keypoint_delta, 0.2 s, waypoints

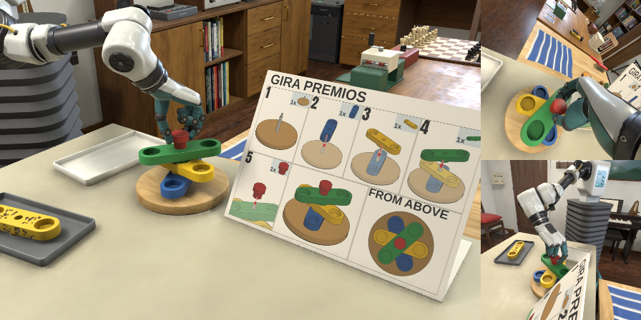R -128 411 947, -1 100 -1, 80 1 60, 30, tips 14 25 124, 24 69 125, 7 70 124, -10 40 59, -21 39 53. Base. Camera 544, 0 44 90, 100 0 0

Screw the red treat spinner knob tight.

R499499500509500517494499483t504529490i498486496m499486495r500501499l500500499 B500500500
